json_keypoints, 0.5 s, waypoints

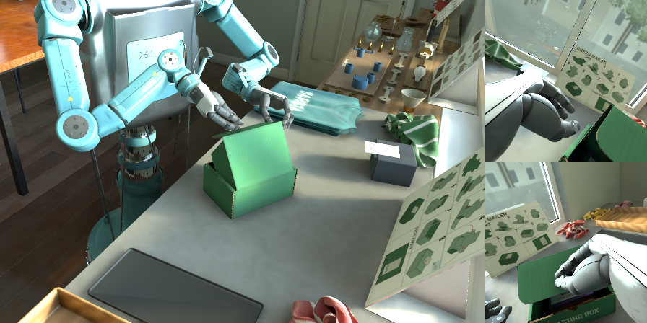R 482 -13 181, 55 61 -57, 75 -66 0, 0, tips 15 41 124, 21 51 126, 5 50 125. L 513 114 149, 71 -62 -34, -67 -74 -6, 14, tips 15 -32 124, 21 -61 125, 4 -61 125. Base. Camera 1117 -706 688, -55 63 -55, 72 69 8
{"right": {"points": [416.1, -86.3, 250.0, 474.0, -6.0, 181.5, 489.0, -19.3, 181.5], "thumb": [15.0, 40.9, 124.5], "index": [21.2, 51.0, 125.7], "middle": [4.8, 49.6, 125.2]}, "left": {"points": [427.9, 188.2, 189.9, 501.6, 101.5, 148.0, 524.7, 127.0, 150.0], "thumb": [15.3, -31.6, 123.9], "index": [20.9, -61.2, 125.2], "middle": [3.8, -60.8, 124.9]}, "base": [0.0, 0.0, 0.000]}

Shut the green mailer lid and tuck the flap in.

{"right": {"points": [416.4, -87.0, 249.7, 474.4, -6.8, 181.1, 489.3, -20.1, 181.1], "thumb": [15.5, 44.5, 123.4], "index": [20.8, 47.8, 124.6], "middle": [4.8, 49.5, 125.2]}, "left": {"points": [563.6, 176.0, 240.9, 591.7, 81.9, 171.1, 612.2, 88.5, 173.8], "thumb": [15.4, -36.8, 123.9], "index": [21.0, -52.2, 125.4], "middle": [3.9, -53.1, 124.9]}}
